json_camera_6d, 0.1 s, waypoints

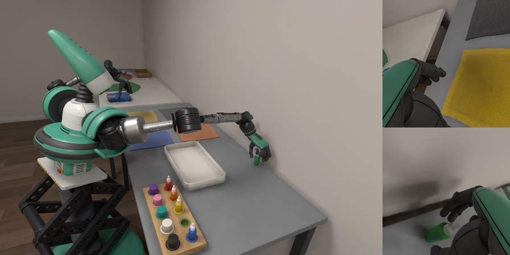R 339 150 1080, -5 91 41, 89 23 -40, 45, tips 15 17 125, 24 76 125, 6 77 125, -10 40 66, -21 39 60. L -448 -226 1442, -4 90 43, -43 37 -82, 96, tips 15 12 123, 21 -106 124, 4 -106 125, -13 -107 122, -28 -104 102. Base. Camera 1446, 5 -90 -43
{"right": {"position": [0.339, 0.150, 1.080], "rotation": [0.455, -0.345, 0.821, 0.889, 0.230, -0.396], "gripper": 0.045, "thumb": [0.015, 0.017, 0.125], "index": [0.024, 0.076, 0.125], "middle": [0.006, 0.077, 0.125], "ring": [-0.010, 0.040, 0.066], "little": [-0.021, 0.039, 0.060]}, "left": {"position": [-0.448, -0.226, 1.442], "rotation": [0.902, 0.216, -0.374, -0.430, 0.370, -0.824], "gripper": 0.096, "thumb": [0.015, 0.012, 0.123], "index": [0.021, -0.106, 0.124], "middle": [0.004, -0.106, 0.125], "ring": [-0.013, -0.107, 0.122], "little": [-0.028, -0.104, 0.102]}, "base": [0.000, 0.000, 0.000]}

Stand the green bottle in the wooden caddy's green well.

{"right": {"position": [0.338, 0.149, 1.081], "rotation": [0.443, -0.348, 0.826, 0.895, 0.226, -0.384], "gripper": 0.038, "thumb": [0.015, 0.022, 0.125], "index": [0.024, 0.072, 0.125], "middle": [0.006, 0.072, 0.125], "ring": [-0.010, 0.040, 0.065], "little": [-0.021, 0.039, 0.059]}, "left": {"position": [-0.448, -0.226, 1.442], "rotation": [0.900, 0.219, -0.378, -0.435, 0.369, -0.821], "gripper": 0.096, "thumb": [0.015, 0.012, 0.123], "index": [0.021, -0.106, 0.124], "middle": [0.004, -0.106, 0.125], "ring": [-0.013, -0.107, 0.122], "little": [-0.028, -0.104, 0.102]}, "base": [0.000, 0.000, 0.000]}
